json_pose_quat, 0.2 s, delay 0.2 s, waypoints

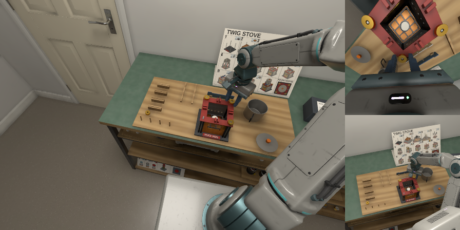R 515 2 144, 0 0 -100, 60 80 0, 33. Camera -5 164 710, 57 11 -81, 19 -98 0
{"arm": {"position": [0.515, 0.002, 0.144], "rotation": [0.001, -0.316, -0.949, 0.001], "gripper": 0.033}}

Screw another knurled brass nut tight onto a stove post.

{"arm": {"rotation": [0.002, -0.018, -1.000, 0.000], "gripper": 0.004}}
